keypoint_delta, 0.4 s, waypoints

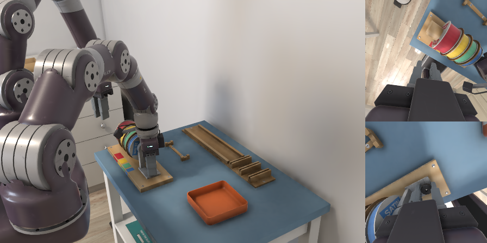R -129 643 991, 1 100 0, 19 0 -98, 27. L -293 504 1119, 1 100 0, 77 0 -64, 23. Base. Camera 681, -2 44 90, 100 5 0

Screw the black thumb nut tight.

R500500500502500490494500509 L500500500 B500500500
